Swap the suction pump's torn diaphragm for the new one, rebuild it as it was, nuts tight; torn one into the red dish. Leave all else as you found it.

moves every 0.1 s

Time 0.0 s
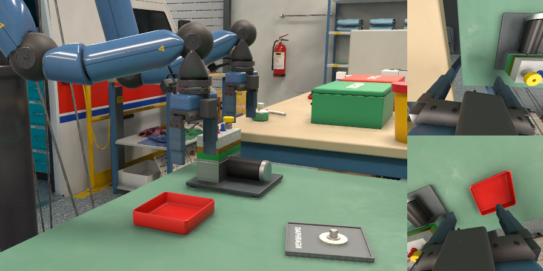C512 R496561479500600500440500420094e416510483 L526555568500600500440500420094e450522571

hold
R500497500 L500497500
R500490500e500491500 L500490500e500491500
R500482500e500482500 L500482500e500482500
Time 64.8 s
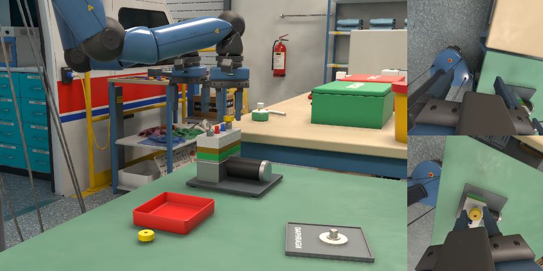C512 R516551542500600500600500495036e447501503 L489553592500600500589500454094e411512589

R499500500500554500500
R500500500500554500500
R500500500500554500500
R500499500500555500500
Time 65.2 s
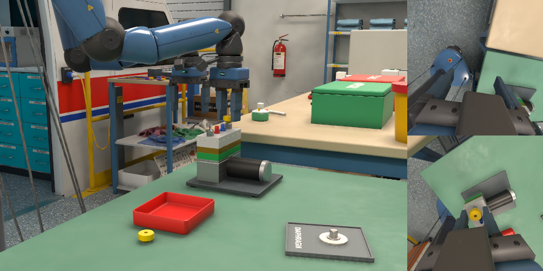C512 R516551542500600500564500423036e447501503 L489553592500600500589500454094e411512589

R500499500500554500500
R500500500500554500500
R500500500500554500500
R500500500501554500500
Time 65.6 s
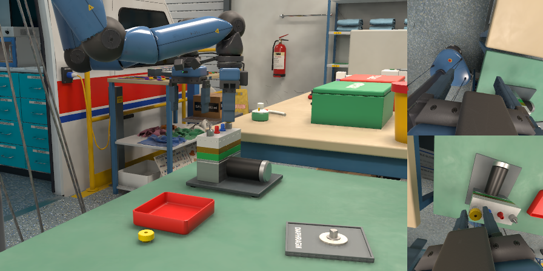C512 R516551542500600500486500401036e447501503 L489553592500600500589500454094e411512589

R499500500501554500500
R499500500500554500500
R500499500500554500500
R500499500500554500500
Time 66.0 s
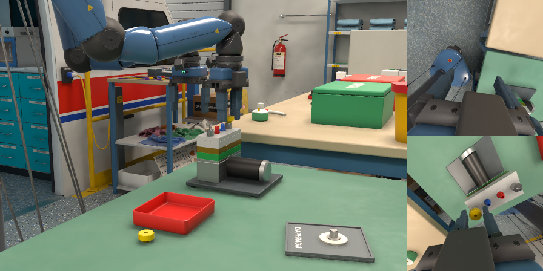C512 R516551542500600500418500443036e447501503 L489553592500600500589500454094e411512589

R500500500500555500500
R500500500500555500500
R500499500500554500500
R500499500500554500500
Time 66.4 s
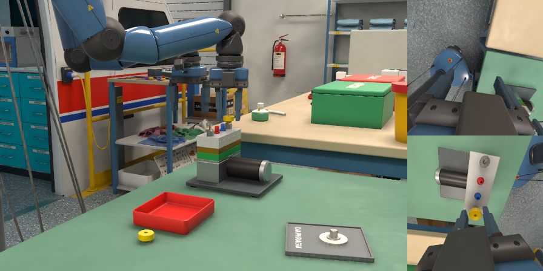C512 R516551542500600500403500523036e447501503 L489553592500600500589500454094e411512589

R500500500500554500500
R500500500500551500480
R500500500500533500500
R499500500500513499500
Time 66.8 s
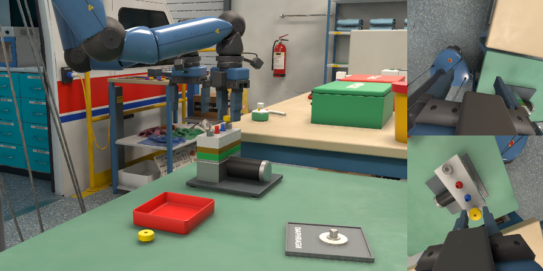C512 R516551542500600500433500574033e447501503 L489553592500600500589500454094e411512589

hold
R499499500500501500500
hold
hold
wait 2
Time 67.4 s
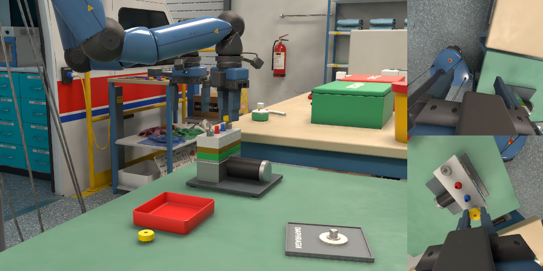C512 R516551542501600500434500576025e446501503 L490553592500600500589500454094e411512589

R499499500500476500500
R499499500500453500500
R499499500499447500500
R500499500499446500500
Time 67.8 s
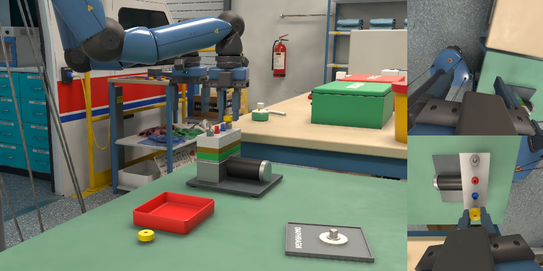C512 R516551542501600500402500520025e446501503 L490553592500600500589500454094e411512589

R500499500500446500500
R500499500500446500500
R500499500499446500500
R500499500500445500500
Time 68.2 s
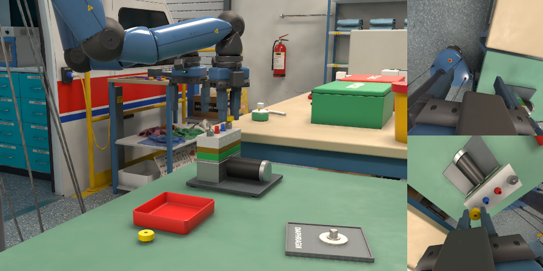C512 R516551542500600500419500441025e446501503 L489553592500600500589500454094e411512589

R500499500500446500500
R500499500499446500500
R500499500500445500500
R500499500500446500500
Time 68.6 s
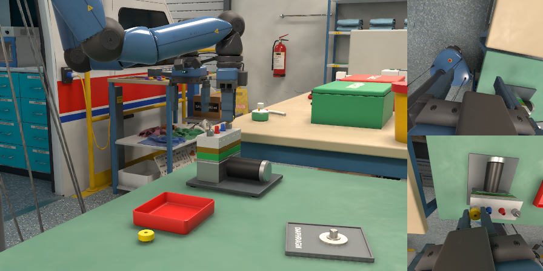C512 R516551542500600500490500401025e446501503 L489553592500600500589500454094e411512589

R500499500499446500500
R500499500500446500500
R500499500500445500500
R500499500500446499500
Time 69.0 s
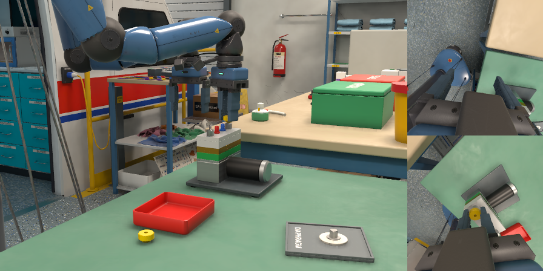C512 R516551542500600500567500426025e447501503 L489553592500600500589500454094e411512589

R500499501500446499500
R500499501500446500500
R500499501500446500500
R500499501500446499500
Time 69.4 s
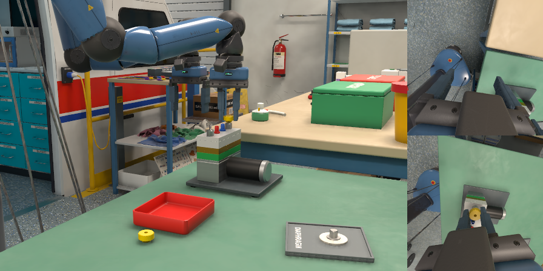C512 R516551541500600500600500498025e447501503 L489553592500600500589500454094e411512589

R500499501500445499500
R500499501500445499500
R500499501500446499500
R500499501500446499500
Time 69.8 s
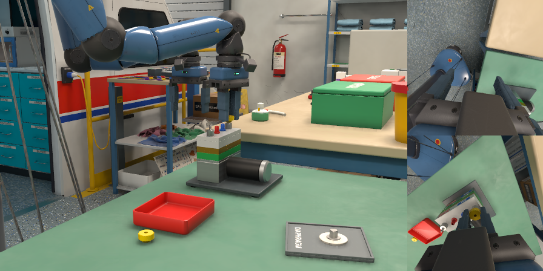C512 R516551542500600500568500573025e447501503 L489553592500600500589500454094e411512589

R500499501500446500500
R499499501500445500500
R499499501500445499500
R499499500500450500510
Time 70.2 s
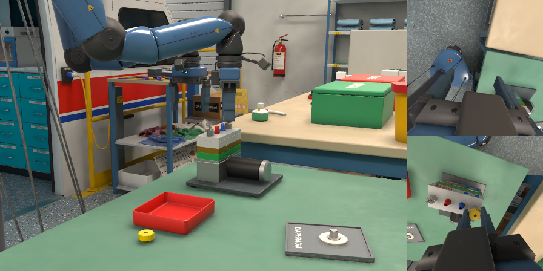C512 R516551542500600500492500600025e447501503 L490553592500600500589500454094e411512589

R499499500500468500500
R499499500500486500500
R499500500
hold
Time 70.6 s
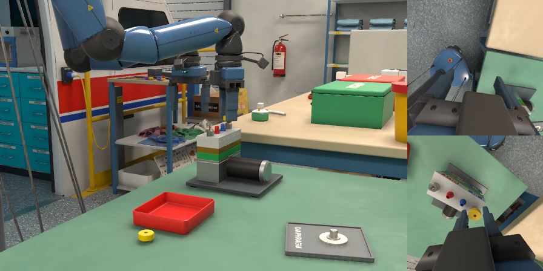C512 R516551542500600500472500596035e447501503 L489553592500600500589500454094e411512589

hold
hold
hold
hold
R500499500500522500500
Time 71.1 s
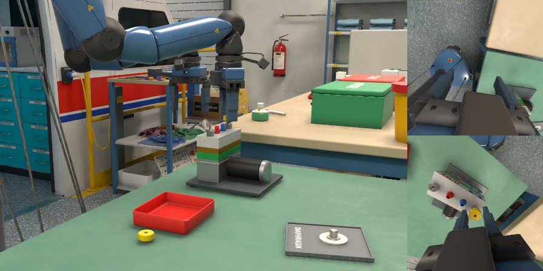C512 R516551542500600500472500596035e447501503 L489553592500600500589500454094e411512589

R500499500500544500500
R500500500500551500500
R500500500500552500500
R500500500500552499500
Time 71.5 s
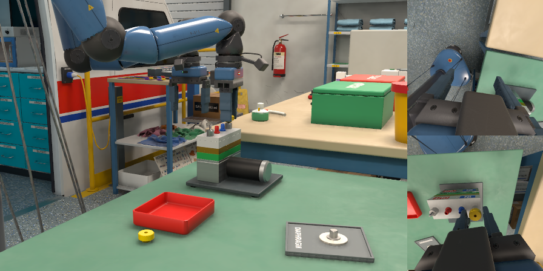C512 R516551542500600500543500590035e447501503 L489553592500600500589500454094e411512589

R500500500500552499500
R499500500501552500500
R500499500501552500500
R500499500500551500500
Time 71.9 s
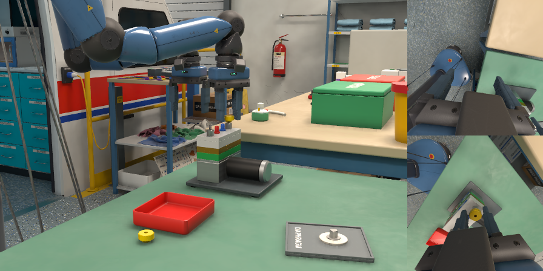C512 R516551542501600500595499532035e446501503 L489553592500600500589500454094e411512589

R500500500500551500500
R500500500500552500500
R500500500500552500500
R499499500500552500500
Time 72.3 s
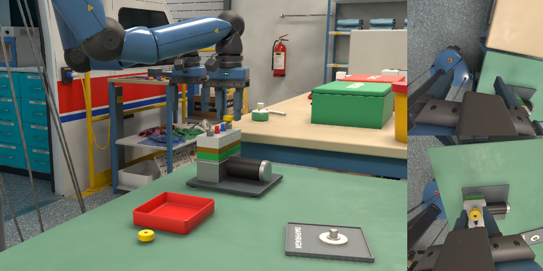C512 R516551542501600500590499456035e446501503 L489553592500600500589500454094e411512589

R499499500501552500500
R500500500501552500500
R500500500500552500500
R500500500500552500500
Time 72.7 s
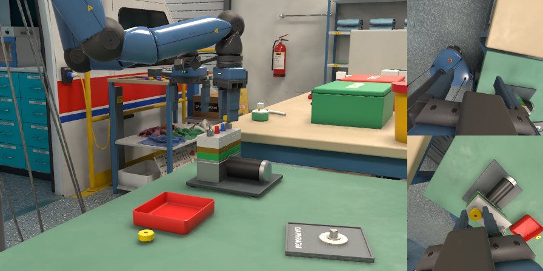C512 R516551542501600500531500405035e446501503 L489553592500600500589500454094e411512589

R500500500500551500500
R500500500501551500500
R500499500501552500500
R500499499500552500500
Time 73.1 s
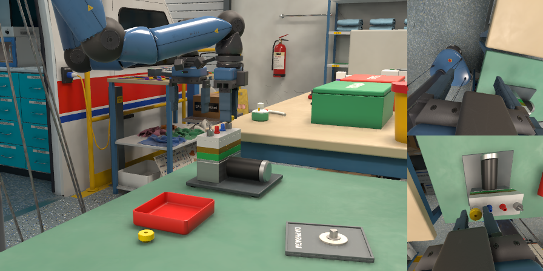C512 R516551542500600500454500411035e446501503 L489553592500600500589500454094e411512589

R500499500500552500500
R499500500500552500500
R500500500500552500500
R500500500500551500500
